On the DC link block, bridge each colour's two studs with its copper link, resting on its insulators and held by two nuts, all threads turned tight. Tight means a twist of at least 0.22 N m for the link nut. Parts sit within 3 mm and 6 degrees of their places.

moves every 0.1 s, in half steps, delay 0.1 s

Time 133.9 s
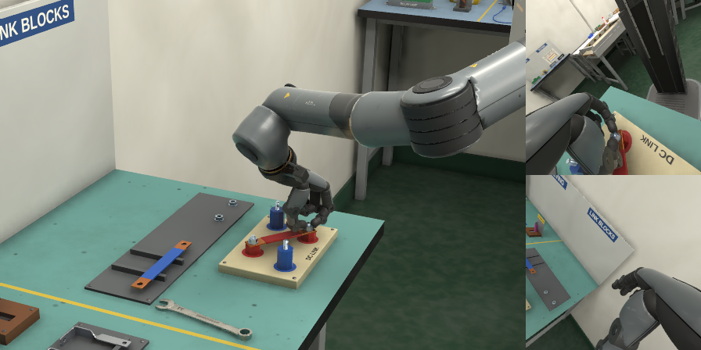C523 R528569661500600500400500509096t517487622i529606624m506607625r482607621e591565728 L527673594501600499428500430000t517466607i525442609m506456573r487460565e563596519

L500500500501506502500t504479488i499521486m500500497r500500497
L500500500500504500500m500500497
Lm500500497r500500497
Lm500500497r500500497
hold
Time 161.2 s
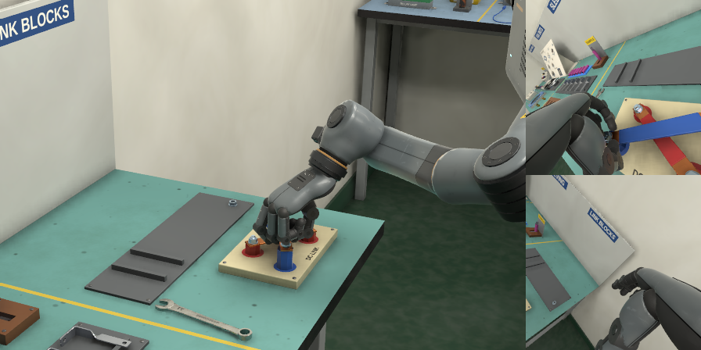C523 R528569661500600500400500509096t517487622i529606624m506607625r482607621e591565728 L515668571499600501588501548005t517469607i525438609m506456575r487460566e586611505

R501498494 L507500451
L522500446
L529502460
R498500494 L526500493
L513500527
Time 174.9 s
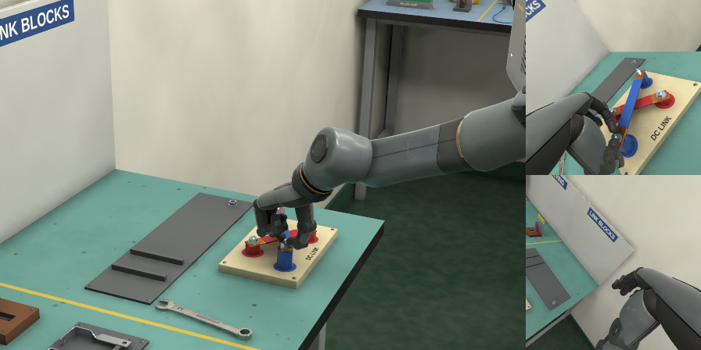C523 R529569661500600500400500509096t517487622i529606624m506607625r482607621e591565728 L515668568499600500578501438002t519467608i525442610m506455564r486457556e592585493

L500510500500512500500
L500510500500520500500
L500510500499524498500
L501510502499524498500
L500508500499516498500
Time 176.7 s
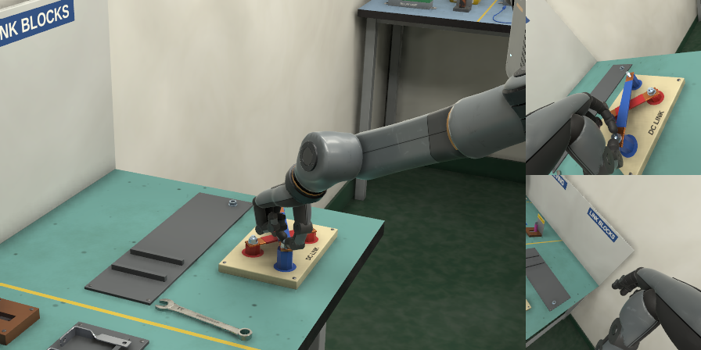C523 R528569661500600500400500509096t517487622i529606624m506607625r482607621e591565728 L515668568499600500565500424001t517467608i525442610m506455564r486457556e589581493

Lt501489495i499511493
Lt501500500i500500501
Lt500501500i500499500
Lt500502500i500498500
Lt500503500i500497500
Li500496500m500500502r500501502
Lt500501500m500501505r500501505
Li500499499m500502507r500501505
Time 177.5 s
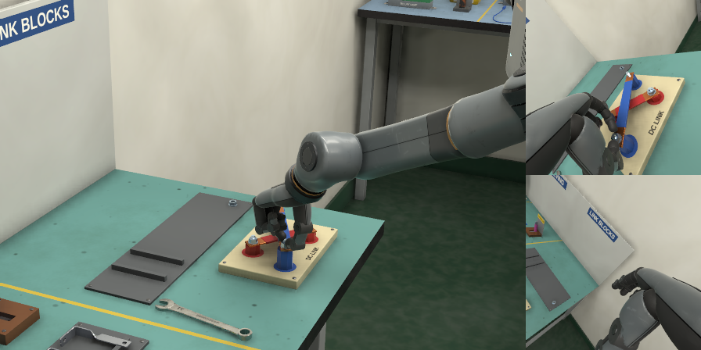C523 R528569661500600500400500509096t517487622i529606624m506607625r482607621e591565728 L515668568499600500565500424005t517469608i525440610m506455564r486457557e589581493

Lt500499500m500501507r500501505
Lm500500506r500501505
Lr500501504
Lr500501503
Lm500500501r500501502
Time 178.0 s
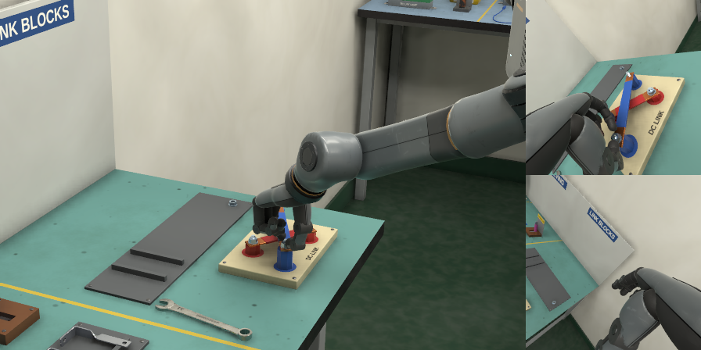C523 R528569661500600500400500509096t517487622i529606624m506607625r482607621e591565728 L515668568499600500565500424005t517469608i525439609m506456574r487459565e589581493

hold
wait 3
L500504500499486498500
L502510499500466496500
L503510498501448497500
L503506498500436500500
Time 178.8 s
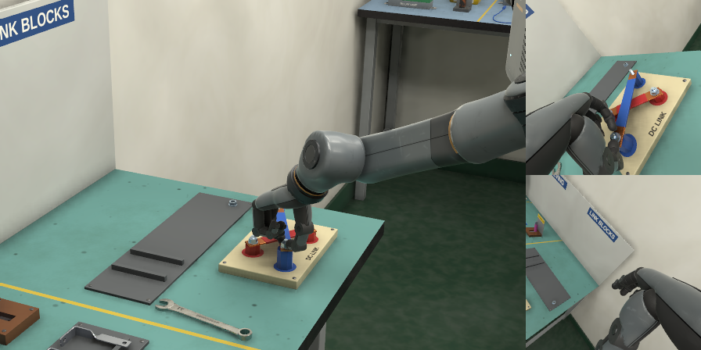C523 R528569661500600500400500509096t517487622i529606624m506607625r482607621e591565728 L515669568501600500574499433005t517469608i525439609m506456575r487460567e590584493

L502502499500430500500t501500500
L502502499500430500500
L501502502498448501500
L500502500498476501500
hold
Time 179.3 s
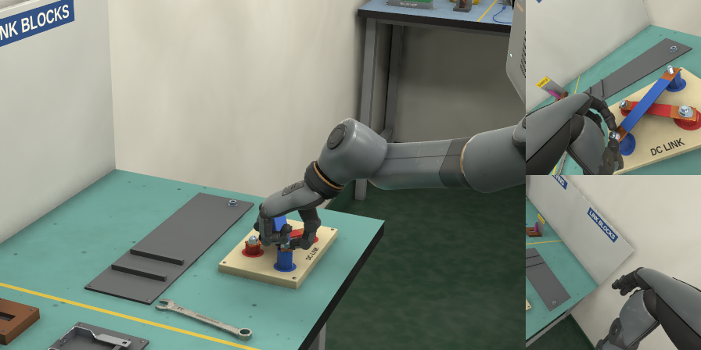C523 R528569661500600500400500509096t517487622i529606624m506607625r482607621e591565728 L515669567500600501599500486004t517468607i525439609m506456575r487460567e594597494

L500502500500500500500
Li500501500
Lt500496500i500505500
hold
Lt500501500i500505500
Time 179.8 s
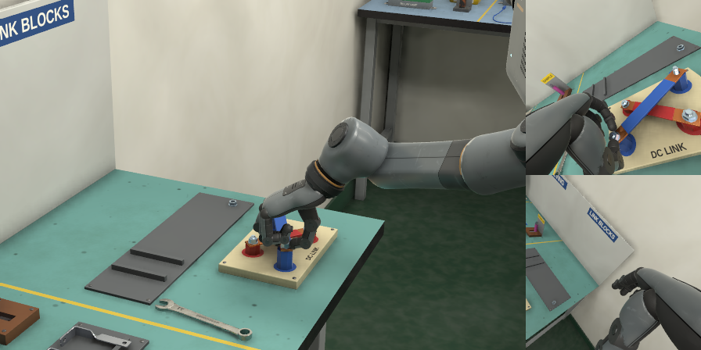C523 R529569661500600500400500509096t517487622i529606624m506607625r482607621e591565728 L515669567500600501599500487003t518468608i525441609m506456575r487460567e594597494

Lt501496498i500505497
Lt502487493i499512492m500500497r500500497
L502502499t503478488i498518486
Lt504477488i499519486m500500497r500500497
Lt504476487i499520485m500500497r500500497
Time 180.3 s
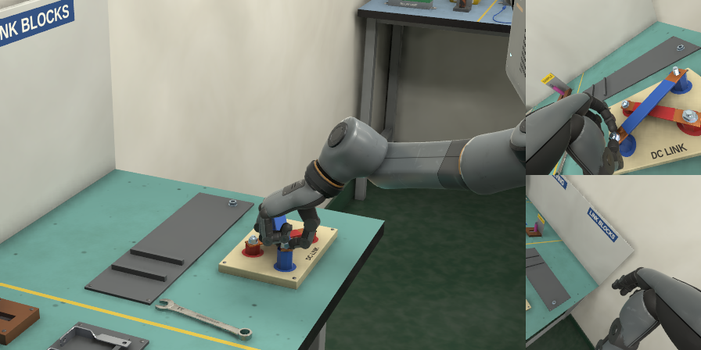C523 R528569661500600500400500509096t517487622i529606624m506607625r482607621e591565728 L515669567500600501599500487003t517468608i525442609m506456572r487460564e594597494

Lm500500497r500500497
Lm500500497r500500497
L502500499t504477487m500500497r500500497
L502500499500502500500
Lm500500497r500499497
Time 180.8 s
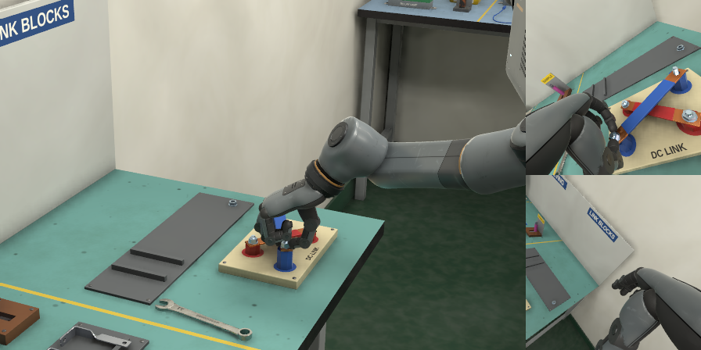C523 R528569661500600500400500509096t517487622i529606624m506607625r482607621e591565728 L515669567500600501599500487002t517468608i525441610m506456568r487460560e594597494

hold
hold
L502498499m500499498r500499499
L502498499500502500500
hold
hold
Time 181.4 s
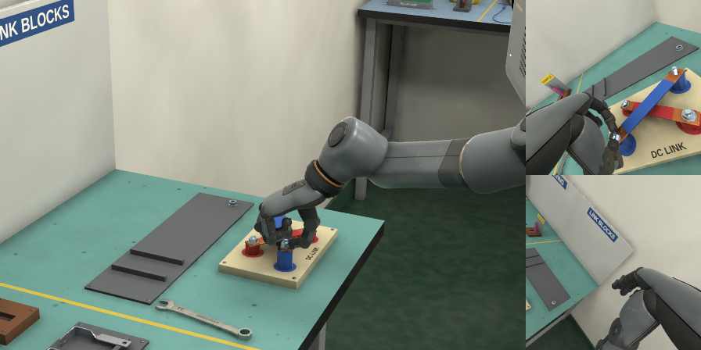C523 R528569661500600500400500509096t517487622i529606623m506607625r482607621e591565728 L515669567500600501599500486002t517467608i525441610m506455564r487458557e594596494

hold
L500498500498502501500
hold
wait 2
L502498499501502502500
hold
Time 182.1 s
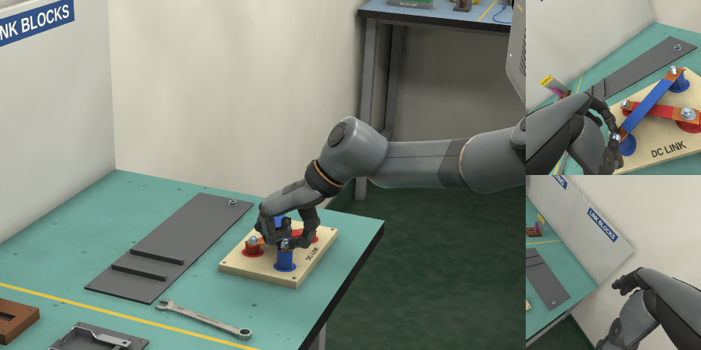C523 R528569661500600500400500509096t517487622i529606624m506607625r482607621e591565728 L515669567500600500599500485003t518467608i525441610m506455564r487458557e594596494

L500500500500502500500
L500500500500504500500
L500502500500508500500
L500504500500508500500
L500504500500506500500e496492500
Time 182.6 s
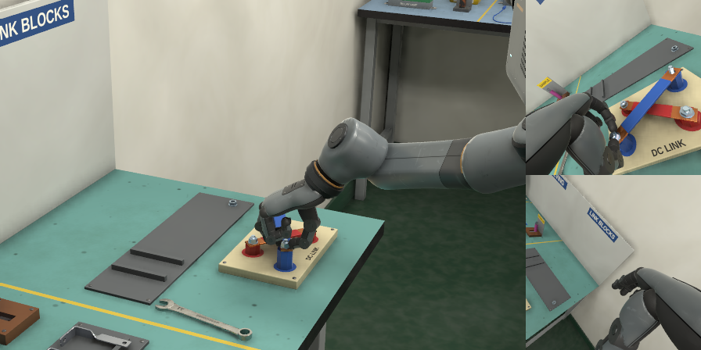C523 R528569661500600500400500509096t517487622i529606624m506607625r482607621e591565728 L515669567499600500598501481003t518467608i525441610m506455564r487458557e594596494

L500506500500506500500
L500506500500508500500
L500506500500508500500
L501506502499508498500
L501506502499506498500
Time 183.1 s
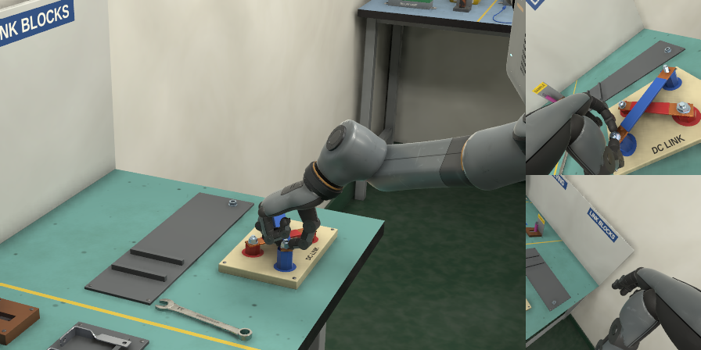C523 R529569661500600500400500509096t517487622i529606624m506607625r482607621e591565728 L515669567499600500597501474002t519467608i525441610m506455564r487458557e594593493

L501506502500506500500
L503504501500508500500
hold
hold
hold
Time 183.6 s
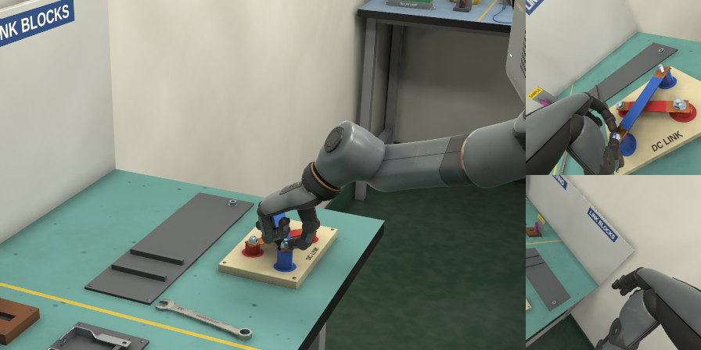C523 R528569661500600500400500509096t517487622i529606624m506607625r482607621e591565728 L515669567499600500595501469002t518467608i525441610m506455564r487458557e594592493

L501504502500516500500
L501504502500530500500
L501506502500536500500
L499506503499536498500
L501506502499524498500
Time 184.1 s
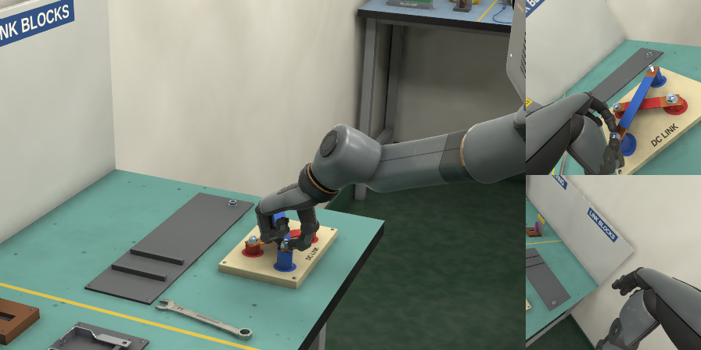C523 R529569661500600500400500509096t517487622i529606624m506607625r482607621e591565728 L515669568499600500587501451003t519468608i525441610m506455564r487458557e593588493

hold
hold
hold
L500500500500500500500
hold
hold
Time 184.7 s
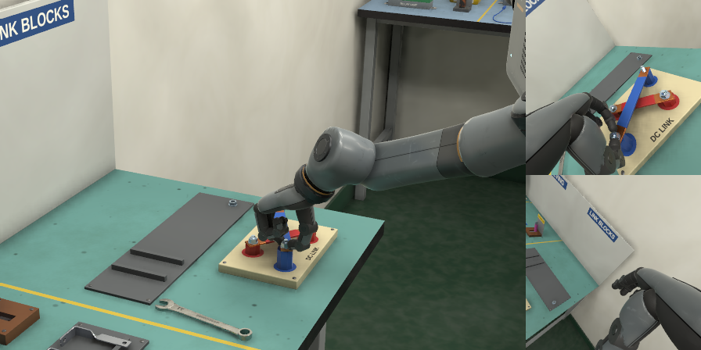C523 R529569661500600500400500509096t517487622i529606624m506607625r482607621e591565728 L515669568500600500584500446003t520468608i525441610m506455564r487458557e592587493

hold
Lt500485493i499514492r500499500
Lt500497499i500503499r500499500
Lt500501500i500499500r500501500
Lt500502500i500498500r500501500
Lt500503500i500497500
Lt500503500i500497500
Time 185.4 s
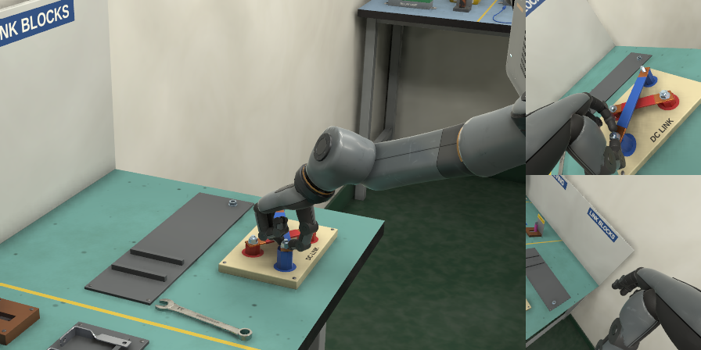C523 R528569661500600500400500509096t517487622i529606624m506607625r482607621e591565728 L515669568500600500584500445005t520469608i525440610m506455564r487458557e592587493

Li500497500
Lt500502500
L500496500t500501500
L501484502500502500500i500499500
L498472511500498500500t499499500m500501503r500500502
L489462535500482500500m500500506r500501505
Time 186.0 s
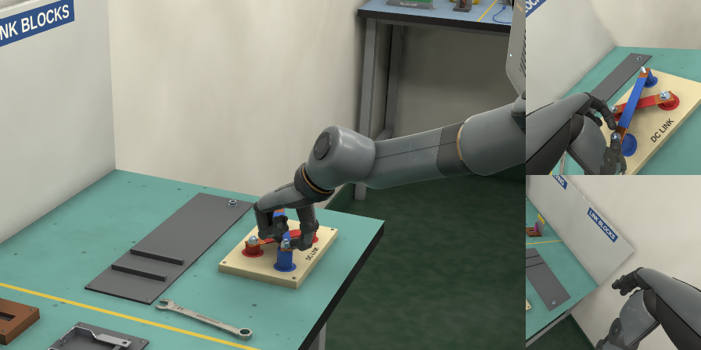C523 R528569661500600500400500509096t517487622i529606624m506607625r482607621e591565728 L515668568500600500583500445009t520472608i525437610m506455564r487458557e592586492

L480466562500468500500t498498500i500501500m500500506r500501507
L471480585500464500500m500500506r500501506
L466494600500464500500i500501499m500500505r500500505
L463500606501462502500m500500504r500500503e427572582
L464500608501462502500m500500503e425558595
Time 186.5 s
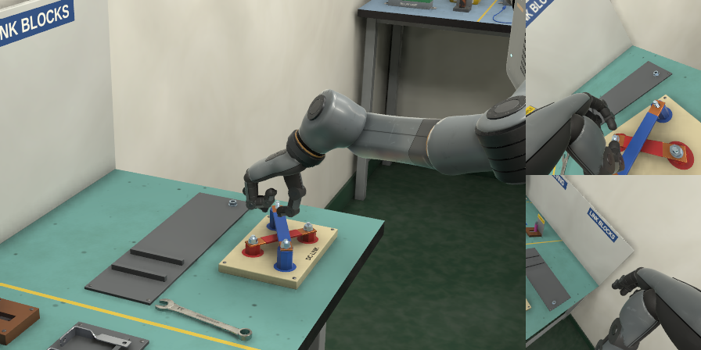C523 R528569661500600500400500509096t517487622i529606624m506607625r482607621e591565728 L508661588500600500596500472007t518470608i525437609m506456573r487460565e578602506

L466498607499464503500
L466500607498464501500
L466500607500464500500
L467504604501464502500
L467514601499464503500e467512630
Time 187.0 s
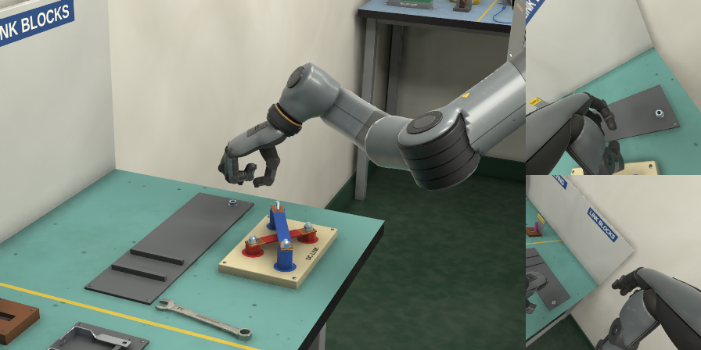C523 R528569661500600500400500509096t517487622i529606624m506607625r482607621e591565728 L499661614499600501600501503006t518470608i525438609m506456575r487460566e564611531

L472530586499464503500
L482550554499464503500
L492562521501464502500
L498552504501464502500
L501534497501470502500
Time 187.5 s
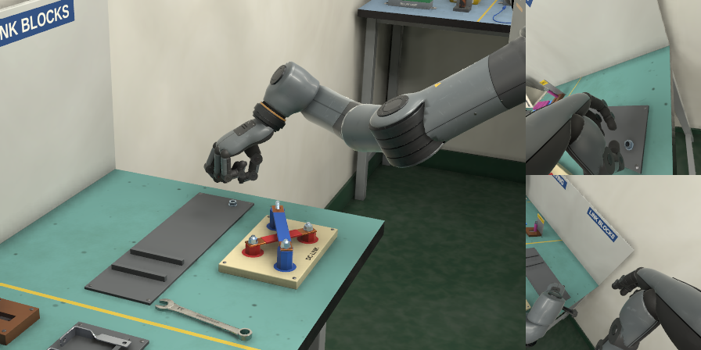C523 R528569661500600500400500509096t517487622i529606624m506607625r482607621e591565728 L493670633498600500593502537006t518470608i525438609m506456575r487460566e560616560

L501516497500484500500
hold
hold
hold
hold
L500512500
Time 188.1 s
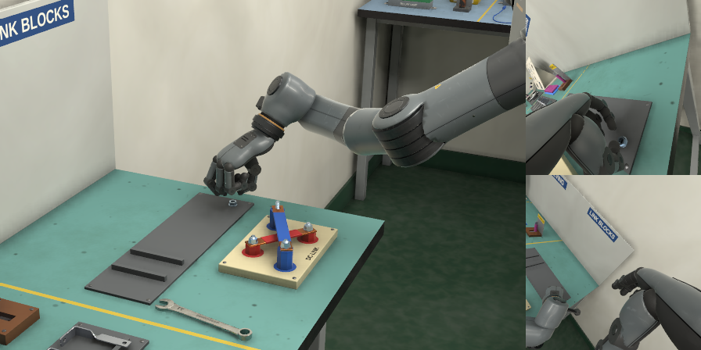C523 R528569661500600500400500509096t517487622i529606623m506607625r482607621e591565728 L493675632498600500587502549006t518470608i525438609m506456575r487460566e562618565

L498526501498500501500
L500528500
L500522500
L500512500
hold
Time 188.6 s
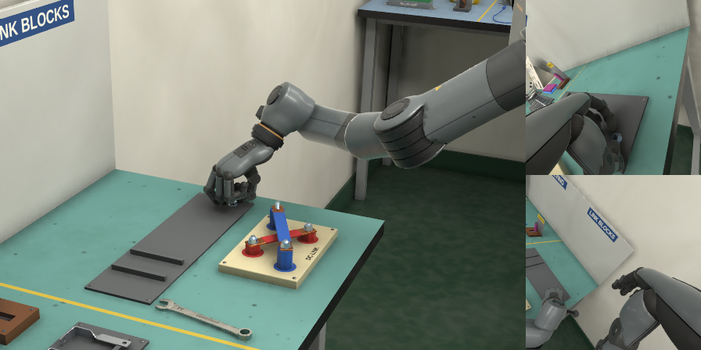C523 R528569661500600500400500509096t517487622i529606624m506607625r482607621e591565728 L492680632498600499587503549006t518470608i525438609m506456575r487460566e563619567

L502502499
hold
Lt500498500i500502501
Lt500496500i500504500
Li500505500
Li500505500
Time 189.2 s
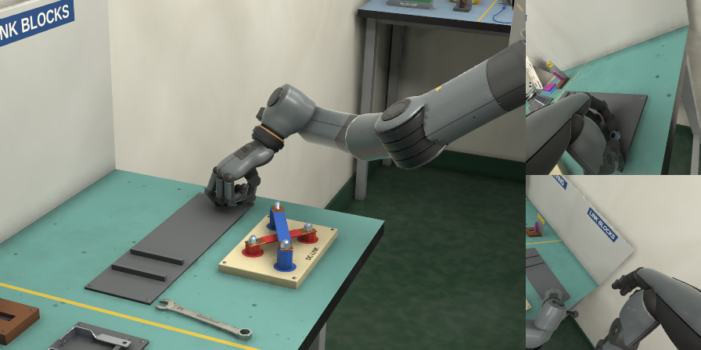C523 R529569661500600500400500509096t517487622i529606624m506607625r482607621e591565728 L493680632497600499587503549002t518467608i525440609m506456575r487460566e563619567

Lt500501499i500502499
Lt500498498i500504497m500500498r500500499
Lt501495497i500506496m500500497r500500497
Lt501493498
L500500500t501493498i500506497m500500497r500500497
Lm500500497r500500497
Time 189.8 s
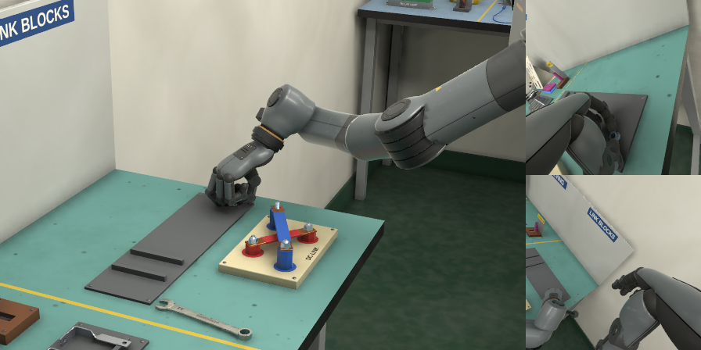C523 R528569661500600500400500509096t517487622i529606623m506607625r482607621e591565728 L493680632497600499587503549003t518468607i525441609m506456572r487459564e563619567

Lm500500497
L500490500500498500500m500500497r500500497
L500476500e491488494
L497454499t501493497m500500497r500499497
L501438497502498499500
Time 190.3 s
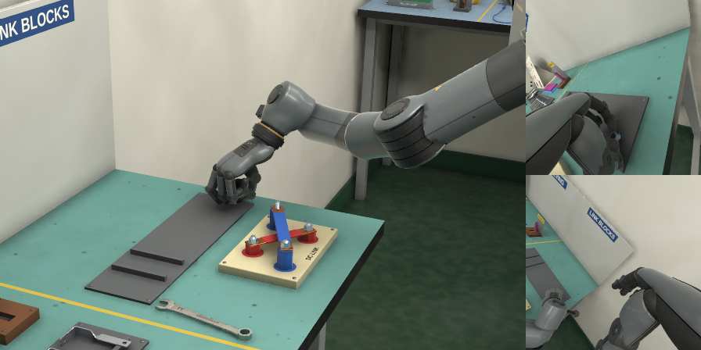C523 R528569661500600500400500509096t517487622i529606624m506607625r482607621e591565728 L493678632497600499587503550003t517468608i525441609m506456568r487459560e562618567

L510424486m500500497r500499498
L521422473
L536448449500498500500e499500432
L552478429m500499498r500499499
L559494418499498498500
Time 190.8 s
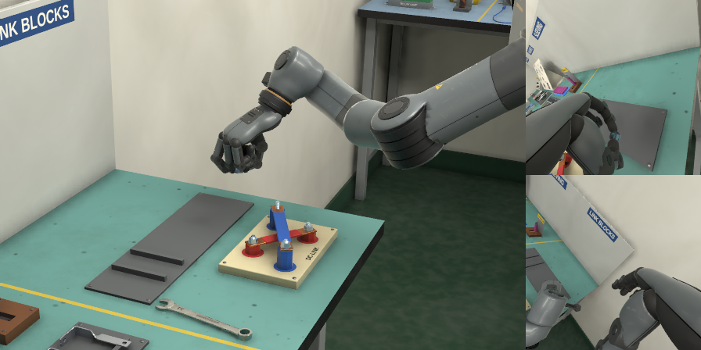C523 R528569661500600499400500509096t517487622i529606624m506607625r482607621e591565728 L498660624497600500586502551003t517468608i525441609m506456564r487458557e561617551

L557500419
L552504429501498497500
L543506444
L529510463499498498500
L515514479e509500480
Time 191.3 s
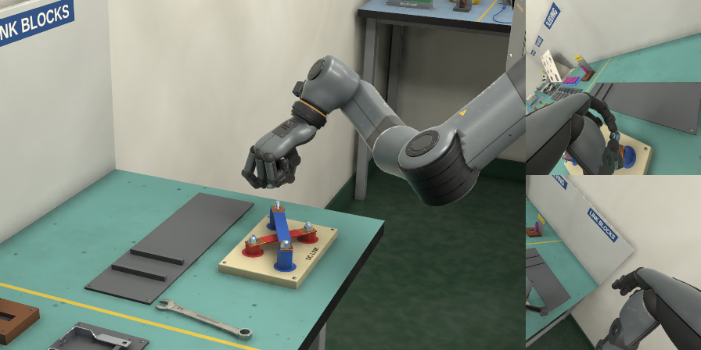C523 R529569661500600499400500509096t517487622i529606624m506607625r482607621e591565728 L512660606498600501585501552003t517468608i525441609m506455563r486457557e569621533

L506510491499498498500
hold
hold
hold
L502508499501498502500
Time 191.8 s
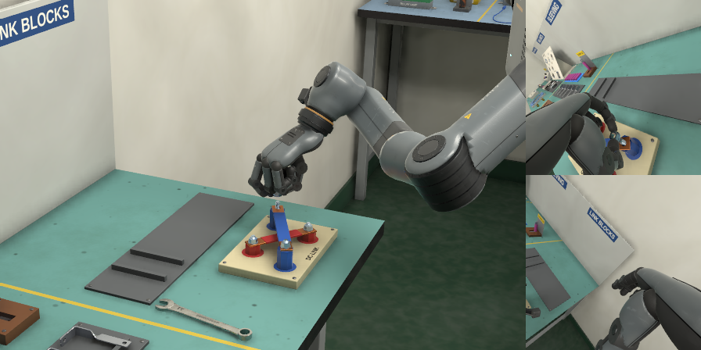C523 R528569661500600500400500509096t517487622i529606624m506607625r482607621e591565728 L513662604499600501585501553003t517468608i525441609m506455563r486457557e570621532

L503518501502494503500
L503518501501490502500
L500512500500486500500
L500506500500484500500
L501504502500482500500
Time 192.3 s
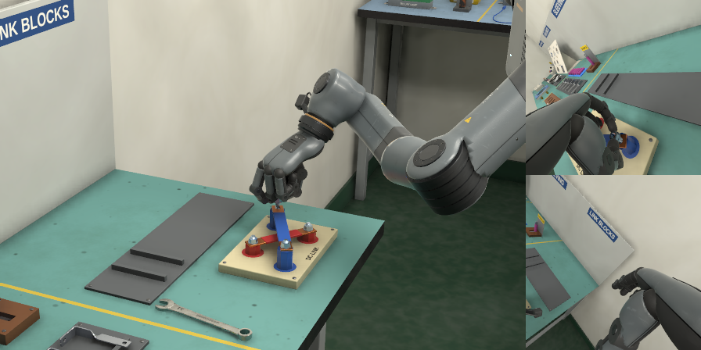C523 R528569661500600500400500509096t517487622i529606624m506607625r482607621e591565728 L513666604497600501579501562003t517468608i525441609m506455563r486457557e570623535

L502504499498480501500
L503506501500480500500
L500508500500482500500
L500508500500488500500
L500506500500494500500
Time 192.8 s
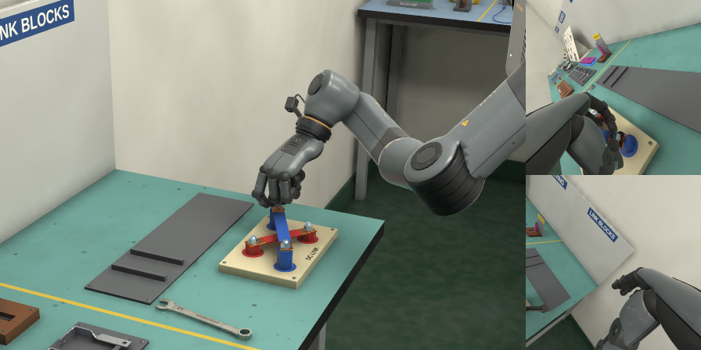C523 R528569661500600500400500509096t517487622i529606624m506607625r482607621e591565728 L514667604497600501568502573003t517468608i525441609m506455563r486457557e571626539

hold
hold
hold
L500502500500522500500e497486476
L500502500500546500500
L497502499500562500500
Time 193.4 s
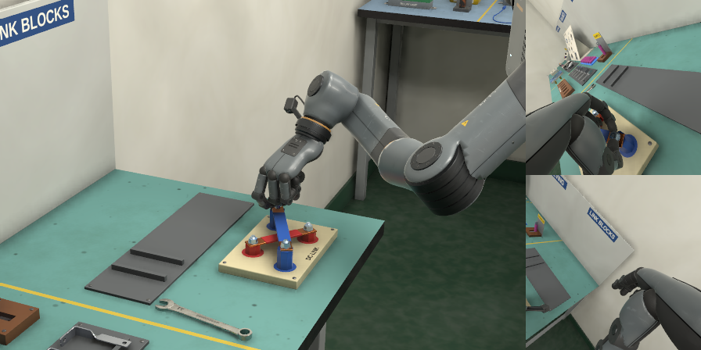C523 R528569661500600499400500509096t517487622i529606623m506607625r482607621e591565728 L513667604497600501575502567003t517467607i525441609m506455563r486457557e571624535

L497502499499570498500
L497502499499574498500e505460433
L498502501499574498500
L498500501499574498500
L498500501499570498500
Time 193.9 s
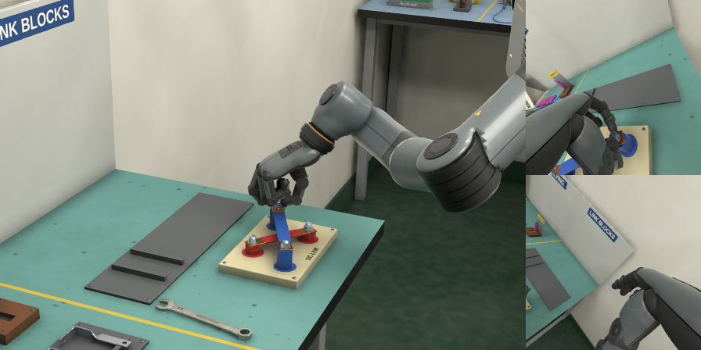C523 R529569661500600500400500509096t517487622i529606623m506607625r482607621e591565728 L513668604498600501599502514003t517467607i525441609m506455563r486457557e572616522

L498500501500544500500
Le500484488
hold
hold
L500498500502494499500t501495498i499505498
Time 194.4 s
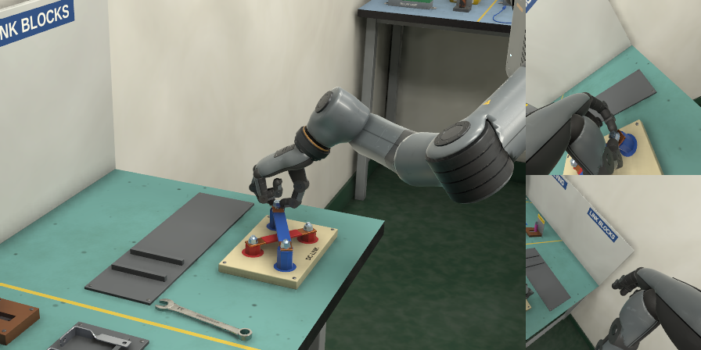C523 R528569661500600500400500509096t517487622i529606624m506607625r482607621e591565728 L512668604499600500598501481002t517467607i525442608m506455563r486457557e573610515

L500498500502486499500t501498499i500502499
L500496500499474498500t500501500i500499500
L500494500497458499500t500502500i500498500
L500494500500432500500
L504496500500414500500e488544567
